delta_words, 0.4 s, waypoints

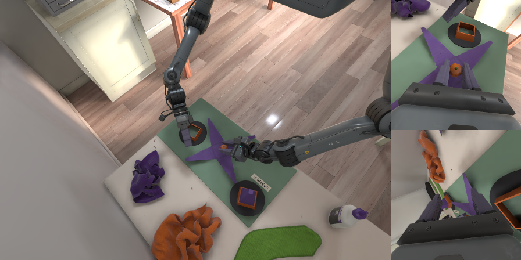R -122 787 369, 18 57 -80, -12 82 56, 70. L 34 834 358, -72 57 38, 46 0 89, 30. Base. Camera 892, -10 87 48, 99 11 0

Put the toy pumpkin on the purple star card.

R right 2 down 15 near 6 L left 11 down 20 away 6 tipaway 0 close 4 B500500500
